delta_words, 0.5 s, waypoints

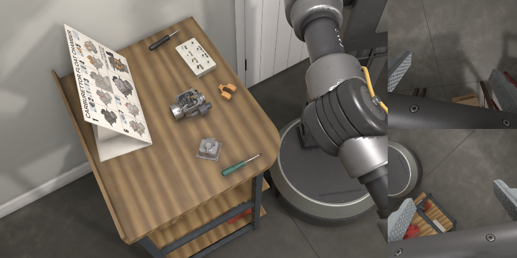R 295 889 85, 23 97 6, -2 6 -100, 110. L 738 866 259, 0 100 0, 99 0 10, 110. Base. Camera 1989, -10 86 49, 99 12 0

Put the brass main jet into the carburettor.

R left 54 up 29 near 12 tipnear 4 ccw 7 tipleft 13 L right 0 B500500499
